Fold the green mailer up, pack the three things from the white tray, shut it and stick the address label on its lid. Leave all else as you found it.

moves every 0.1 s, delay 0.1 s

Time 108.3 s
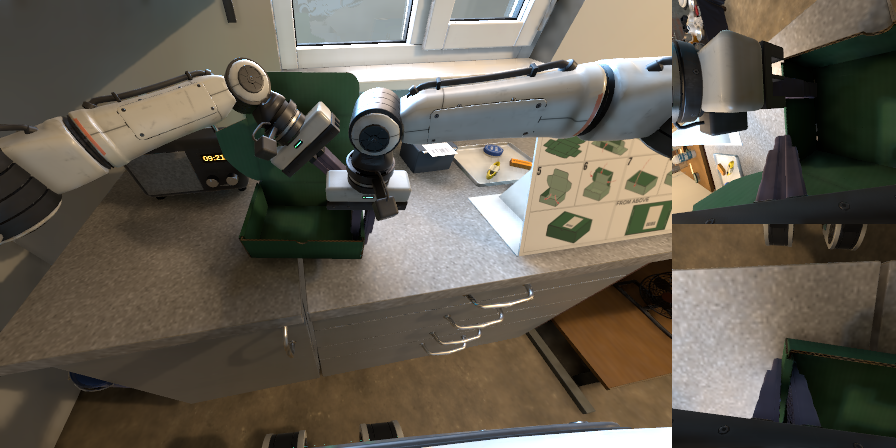C547 R513599328501599512400500502008e584519300 L514580345569572497428569500000e414537294 E495547

R501502500
R501502500501499498509 L499502501
L499509500
L499517500
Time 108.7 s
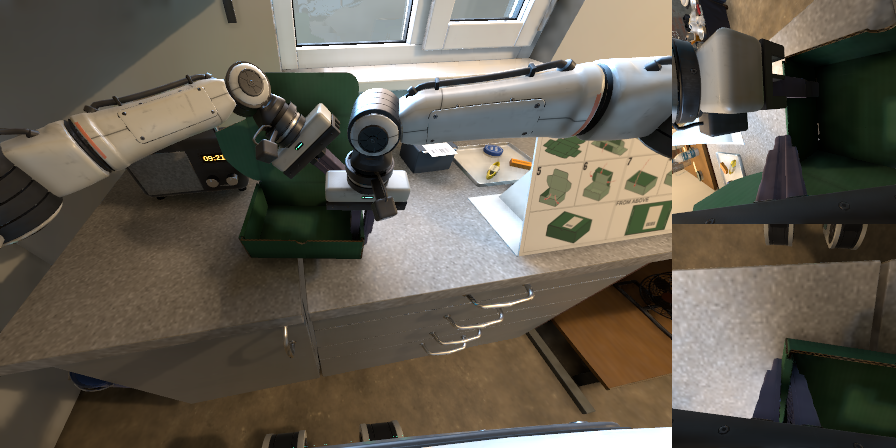C547 R513600329501599513400501502008e583519300 L514580345570572498428570500000e414538294 E495547

L500520500
R500501501502500498509 L500516499e500503500
R500501501e497497500 L500518498e502503500
Re498496500 L500521498
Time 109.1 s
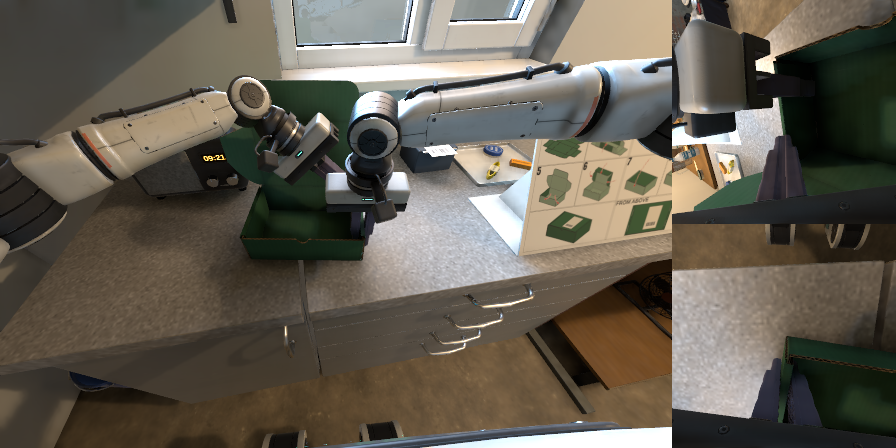C547 R514600329502599514400502502010e583519300 L514583346571570498430571501000e413539294 E495547

R500502500
R500503500
R500504500
R500504500 L501520498
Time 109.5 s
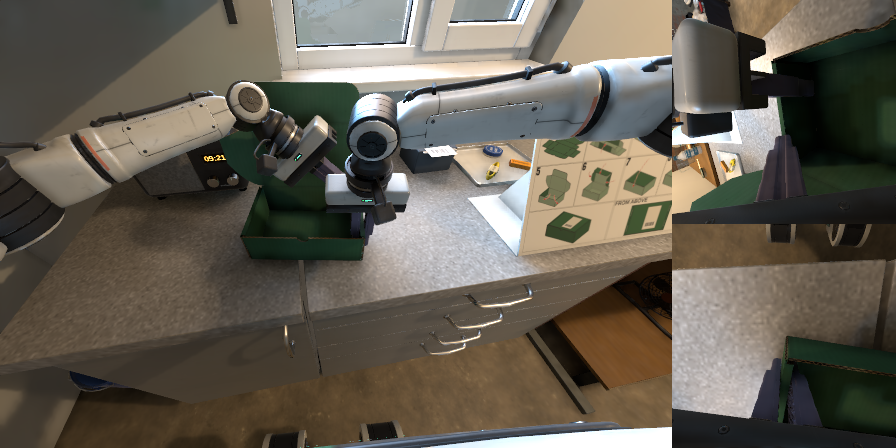C547 R514601329502599514400502502010e583519301 L514584346572569499431572501000e413541294 E495547

R500505500
hold
R500505500
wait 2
R500505500499499500490 L501513498
R500505500499499500514 L501508498
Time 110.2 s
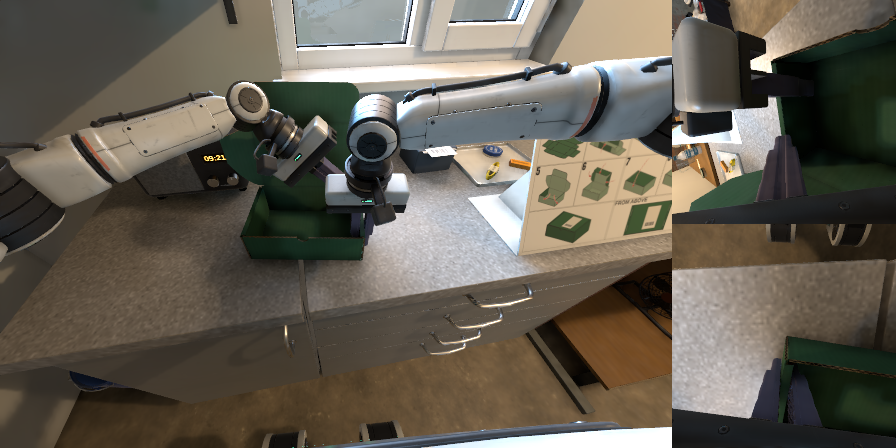C547 R514601329502599515400502502010e583519301 L514584347572569499431572501000e413541294 E495547

R500505500 L501507498
R500505500499500499500
hold
R500498500
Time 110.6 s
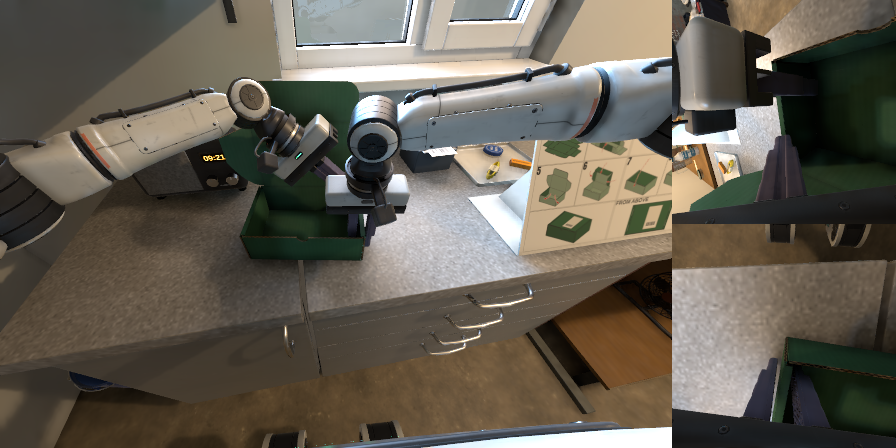C547 R513602329502599514400502502024e583519300 L514584346571570499430571501000e413540294 E495547

R500479498
R499460496
R499453495
R501458495e501478492
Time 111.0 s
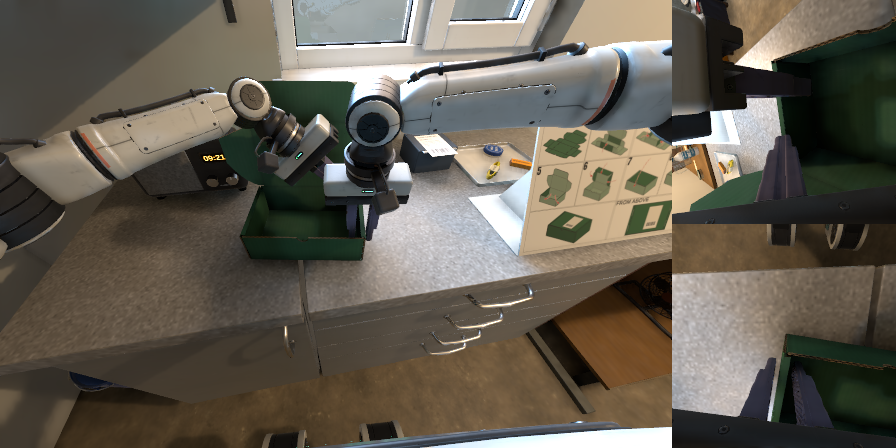C547 R513593328502599514400502502024e583516299 L514584346571571499429571501000e413540294 E495547

R507476502
R512496508
R510509507
R504513503
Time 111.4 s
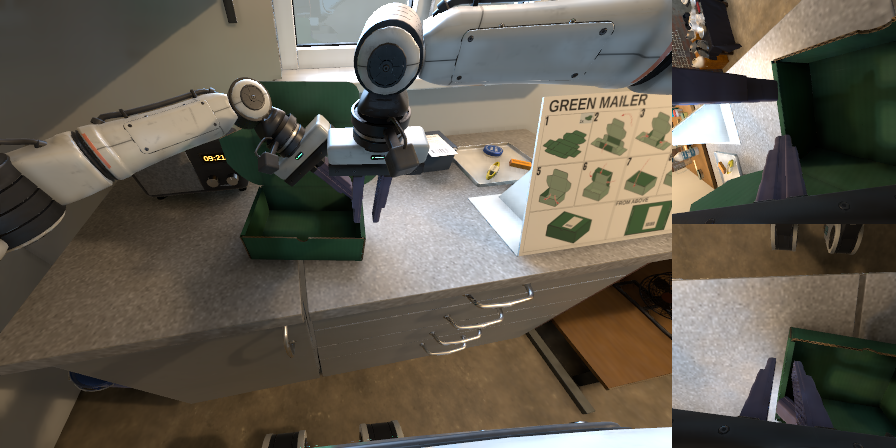C547 R516581328503599514400502502024e586510296 L514584346571571499429571501000e413540294 E495547

R501515501
R500515501
R501516501
hold
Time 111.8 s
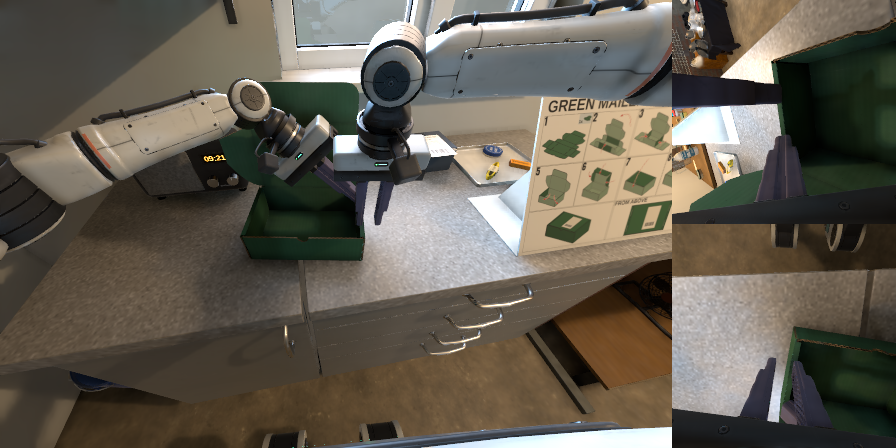C547 R516584329502599514400502502023e587512297 L514584347571571499429571501000e413540294 E495547

hold
R501511501 L484490494498501505500
R501507501 L465475488498501510510
R501503501 L454474479501499512507
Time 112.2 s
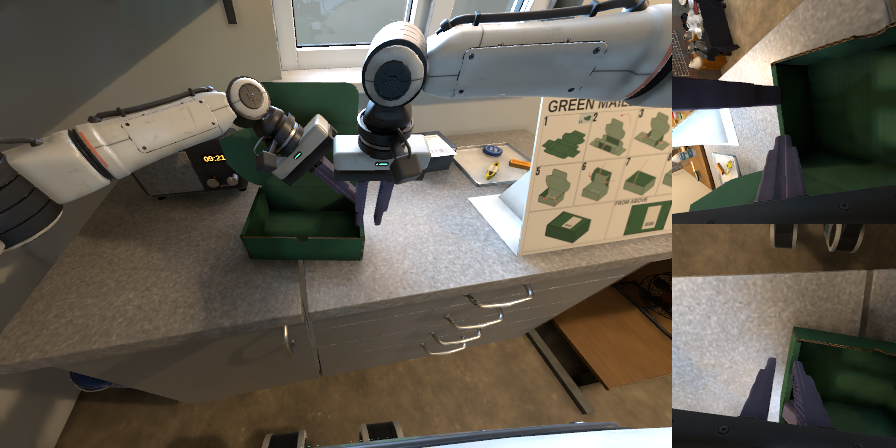C547 R516584329501599514400501502024e587512297 L511583345568573498427568500000e412538293 E495547

R501499501500500499503 L452487467501498514513e463471478
R499495501 L455496457502497514500e461474473
R497492500501500499507 L461500450503496513521e463478470
R495494499 L464502446503495513500
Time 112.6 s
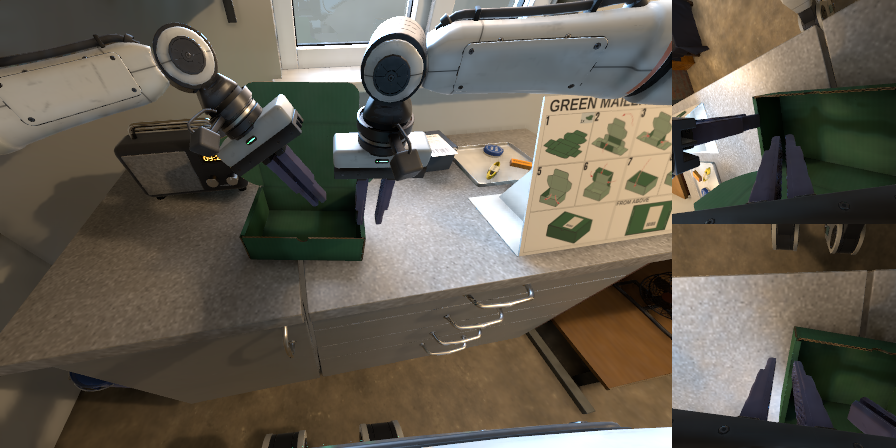C547 R516583329502599513400502502024e586512296 L491576332553585503415553499004e396526284 E495547

R494497500500500500505 L464503445503495513526
R493499501 L464503446503495513500
R493500500 L466503450503496512500
L479502469501498507500
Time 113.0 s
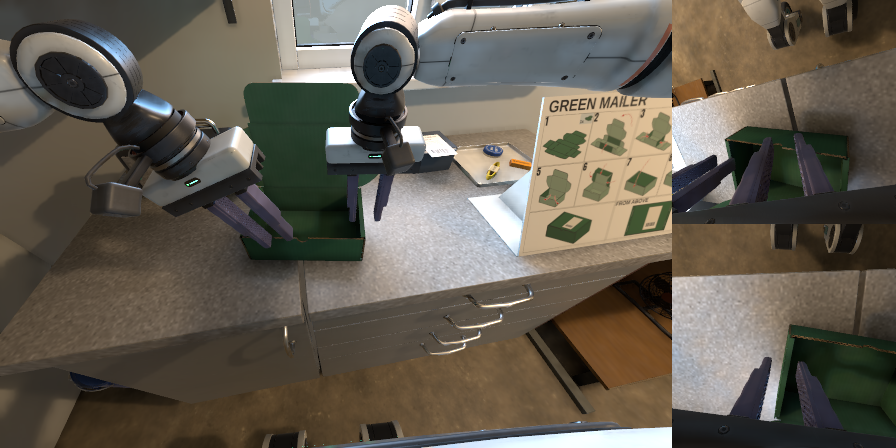C547 R514582329503599513400502501036e584511297 L475577309536592512407537495030e382520270 E495547

L493501489500499503500
R500501501
hold
hold
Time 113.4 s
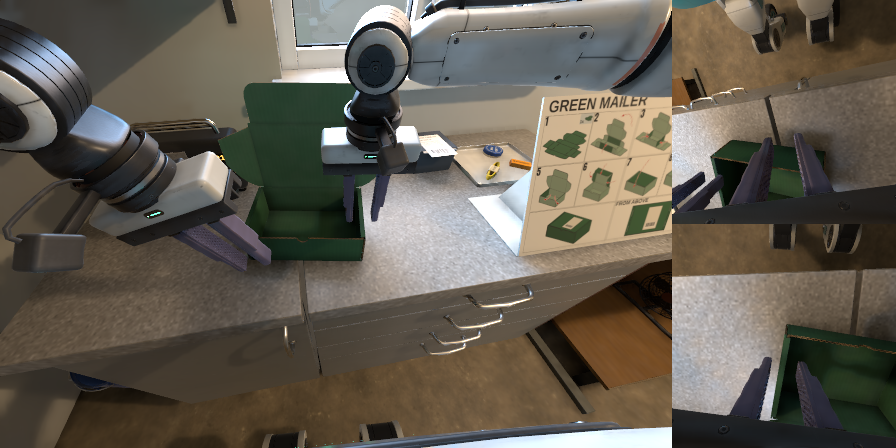C547 R513582329503599513400502502036e583511297 L469577301530594515405531493030e379519265 E495547

hold
R500500500
R500499499 L500500499
hold
hold
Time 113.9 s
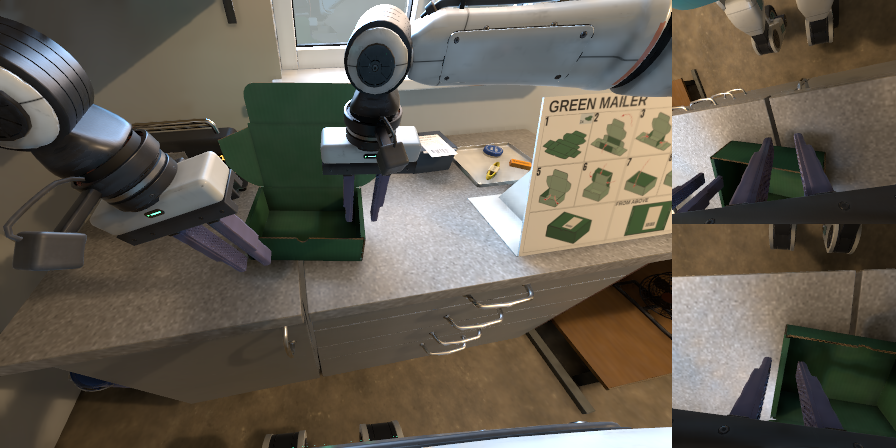C547 R513581328503599513400502501036e583511297 L469577300530594515405531493030e379519265 E495547

hold
R502505498498501500500
R504511495497502500493
R503516496
R501518499499501500488
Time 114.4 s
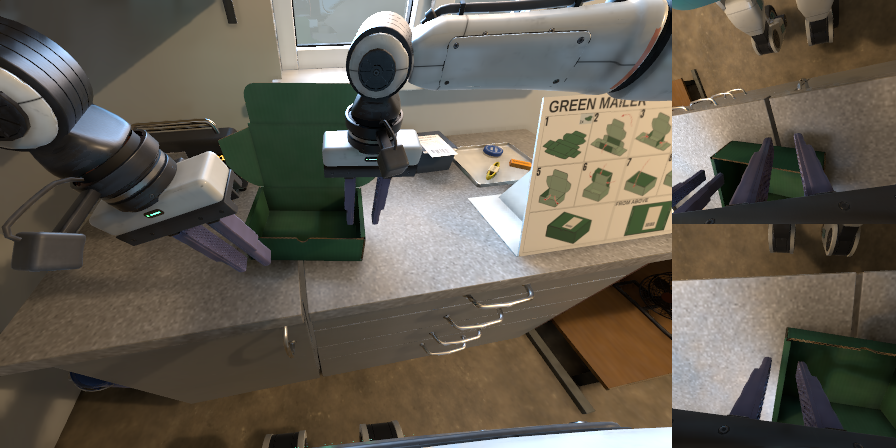C547 R514584327503599511400502503036e584512298 L469577300530594515405531493030e379519265 E495547

R500518500
R500517500500500500475e499505502
R500510500e500501500
hold
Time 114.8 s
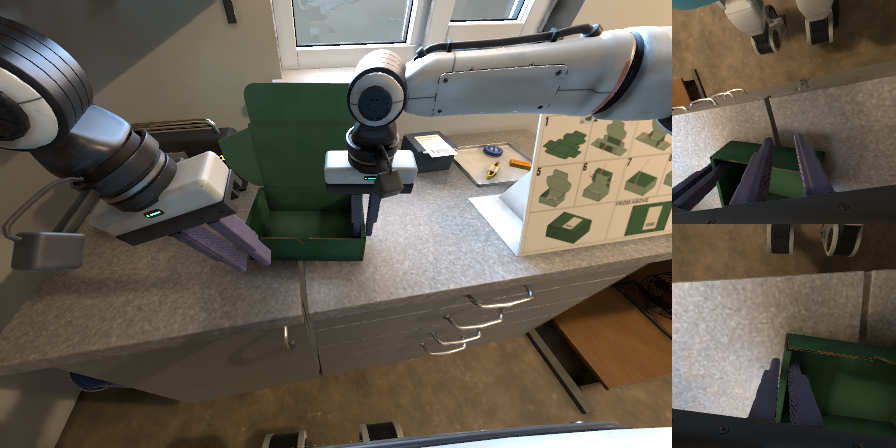C547 R514591327503599510400502504009e584515299 L469577300530594515405531493030e379519265 E495547

hold
hold
hold
R509505501500498499500
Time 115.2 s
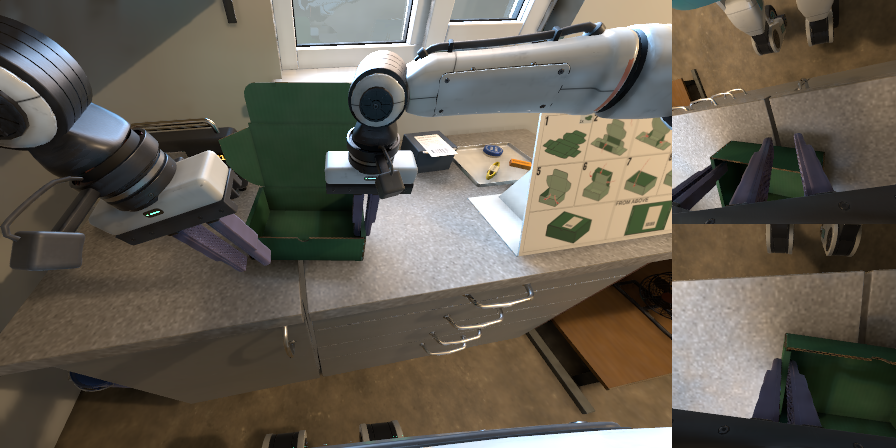C547 R514591327502599510400502503009e584515299 L469577301530594515405531493030e379519265 E495547

R519505503499495499500
R532505505499491499500
R540504506499489498500
R545504507499487498500
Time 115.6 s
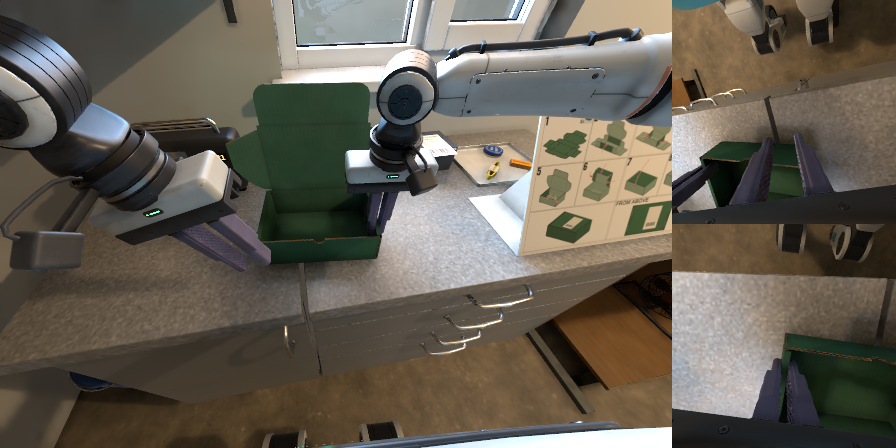C547 R523591329500599510400501493009e591516296 L469577301530594515405531493030e379519265 E495547

R547503507499486498500e535505481
R548503507499486499500e533505479
R547502507499486499500 Le501496499
R544502507499486498500
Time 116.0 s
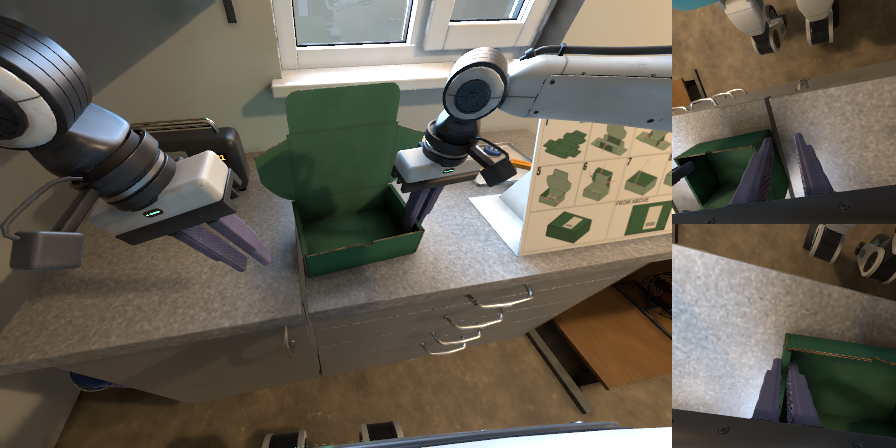C547 R542590332498599510404501472008e606519288 L469577300530594515405531493030e379519265 E495547

R540502507499487498500
R534501506499489498500
R529501505499491498500
R521501503499494498500
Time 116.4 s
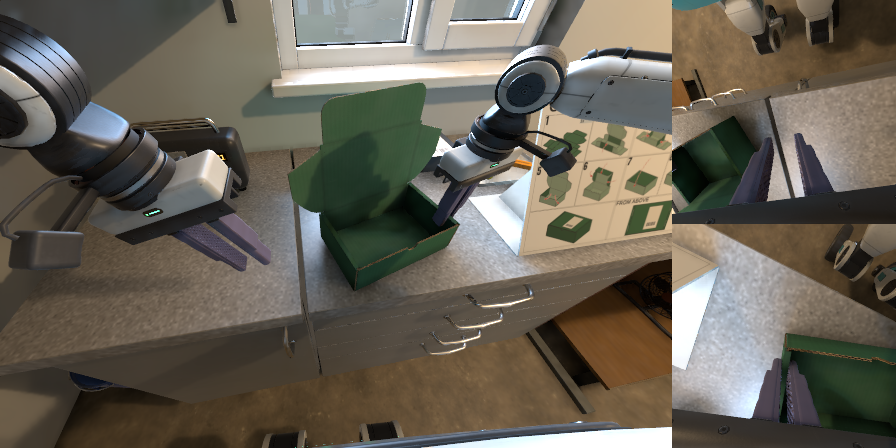C547 R558590334496599510411501455008e616522279 L469577301530594515405531493030e379518265 E495547

R514501502499496498521
R508501501
hold
hold
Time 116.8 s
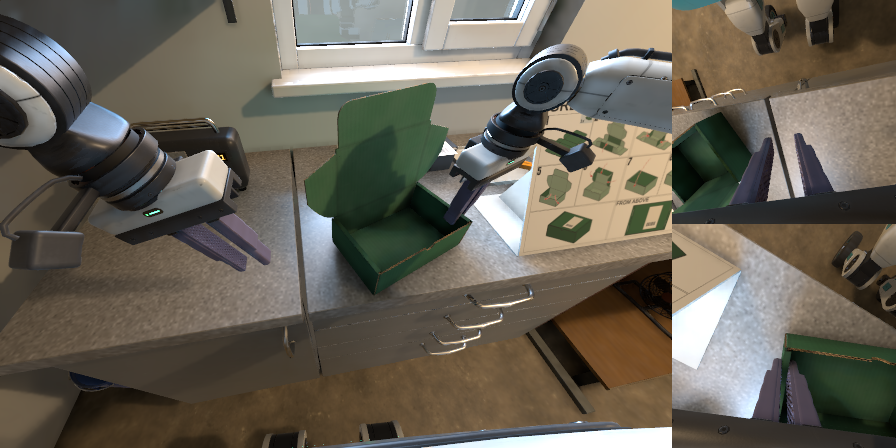C547 R562590335496599509414501450008e619524276 L469577300530594515405531493030e379518265 E495547

hold
hold
R500499500500500500500
hold
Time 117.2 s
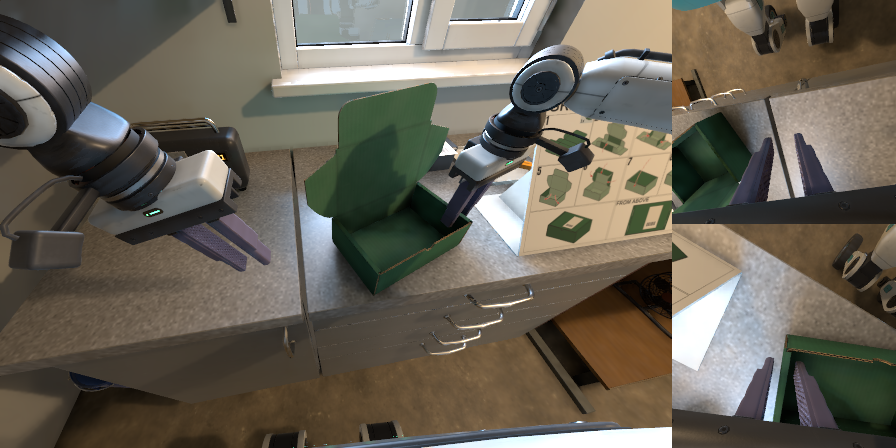C547 R563591335497600509413502450029e619524277 L469577300530594515405531493030e379518265 E495547

hold
hold
R497477498500501500500
R492458494500502501506e496482499
R479465482499507504500
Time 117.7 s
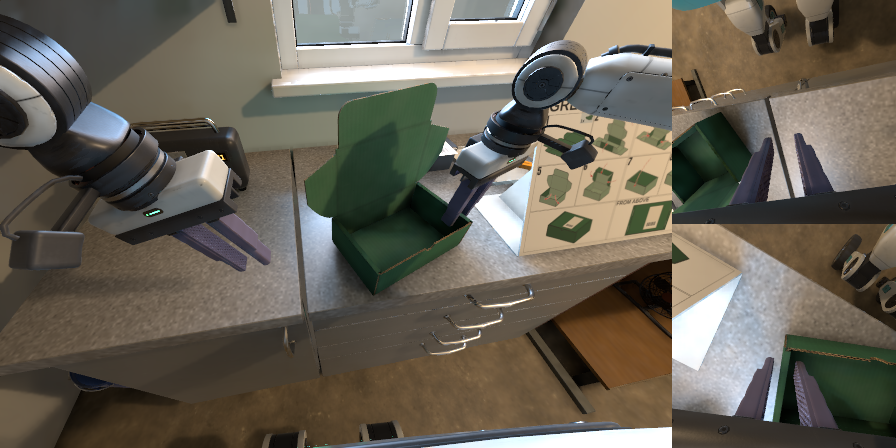C547 R562587334497600509413502450029e618522276 L469577300530594515405531493030e379517265 E495547

R466483470499512506511
R460494464499514507500
R458497462498514508516
R458498461498514509500e497493500
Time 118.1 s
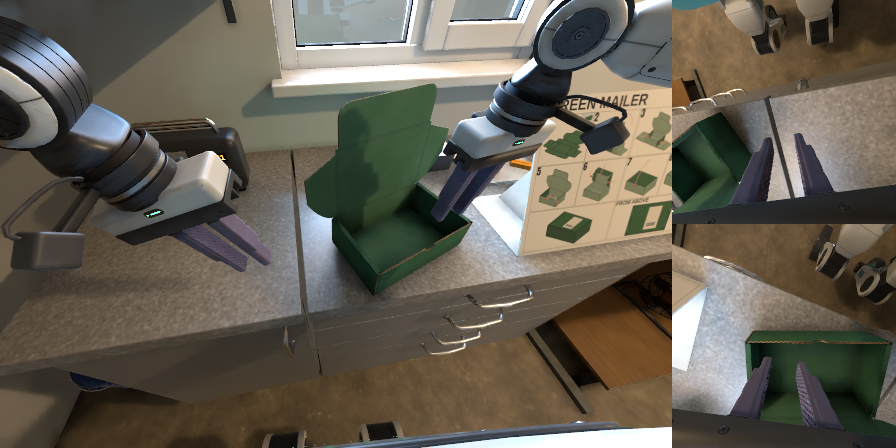C547 R549577323491599509407495464041e618518276 L469577300530594515405531493030e379518265 E495547

R458499462498515509505e494490502
R458498462498515509500
R461498464498514508500
R476499478499508505500
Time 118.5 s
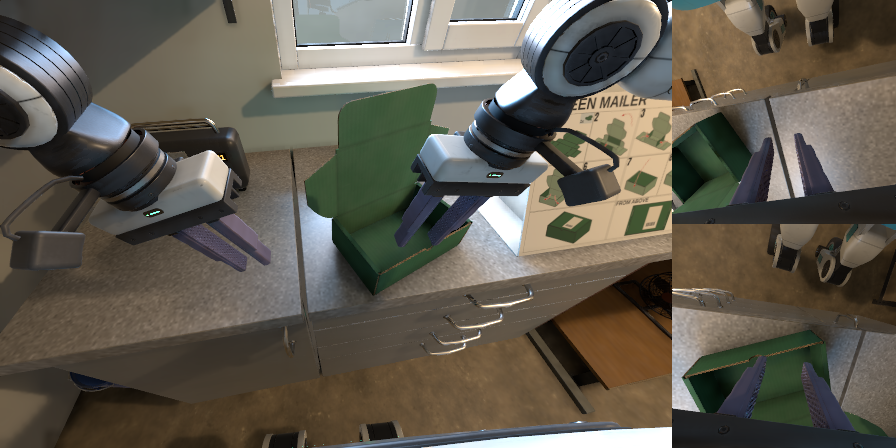C547 R529576305480597511402481489050e614513278 L469577301530594515405531493030e379518265 E495547

R491500493
hold
R500501500
hold
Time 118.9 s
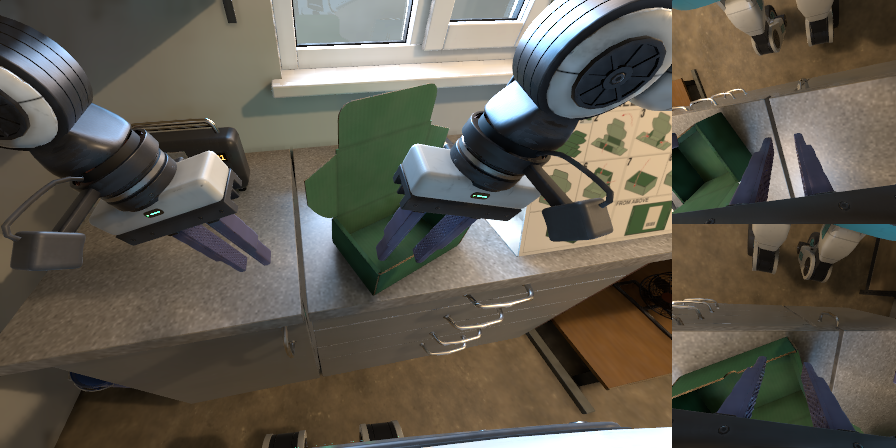C547 R524576302478597512403479493050e613512279 L469577300530594515405531493030e379518265 E495547

B499500503
B498500508
B496500515
B495500521
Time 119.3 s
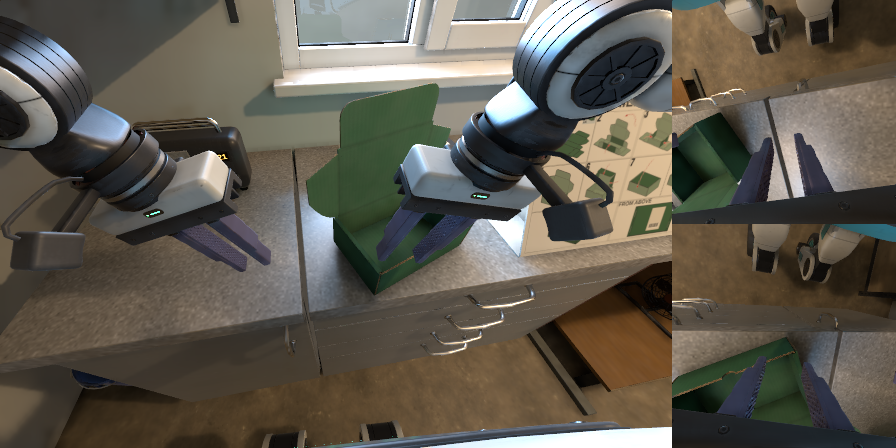C547 R524576301478597512403478493050e613513279 L469577300530594515405531493030e379518265 E495547

R499500500 B493500526
B491500531
B490500537
B489499543
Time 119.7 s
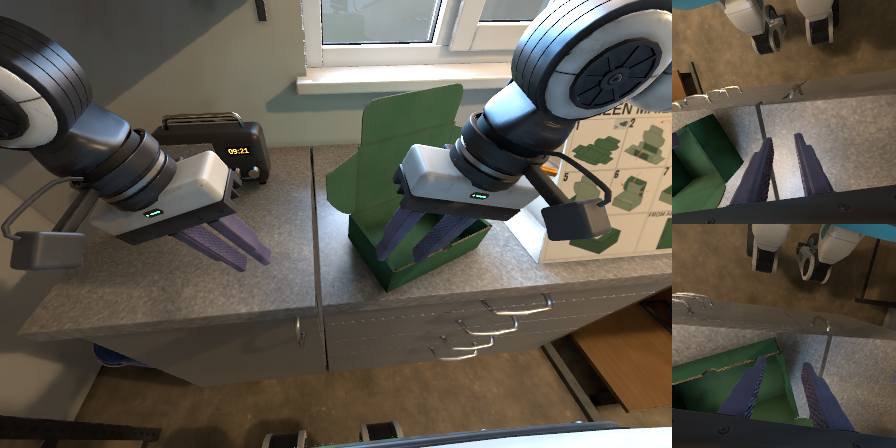C547 R524576301478597512403478493050e613513279 L469577300530594515405531493030e379518265 E495547

B488499548
B486499552
B485499557
L499500499 B484499561
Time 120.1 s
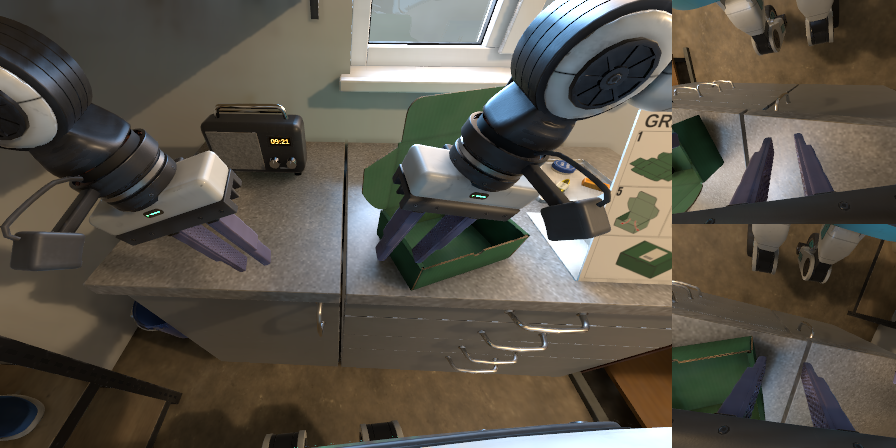C547 R524576302478597512403478493050e613513279 L469577300530594515405531493030e379518265 E495547

B483499565
B482499569
B481499572
R499500500 B480499575
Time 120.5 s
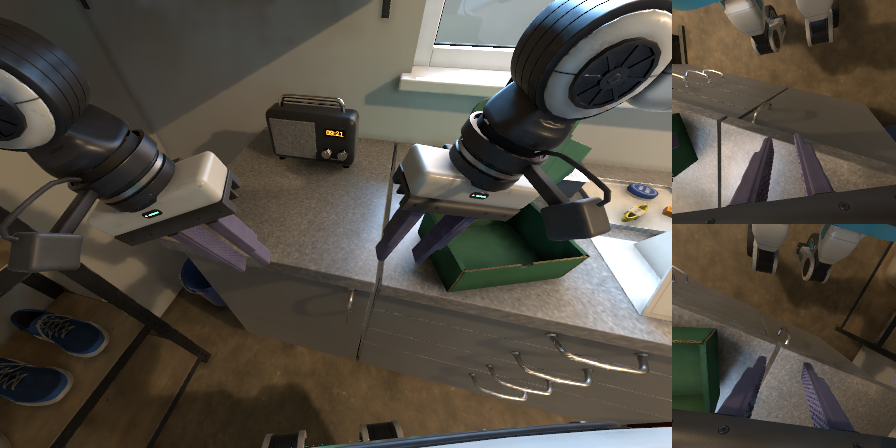C547 R524576302478597511403478493050e613513279 L469577300530594515405531493030e379518264 E495547

B479499578
B479498580
B479498581
B478498582
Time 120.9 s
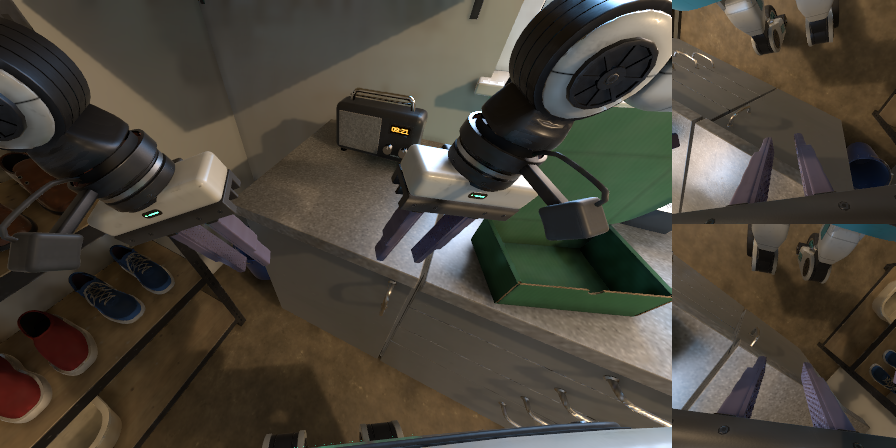C547 R524576302478597512403479493050e613512279 L469577300530594515405531493030e379518264 E495547

B478499583
B478499584
B478498584
B478498584
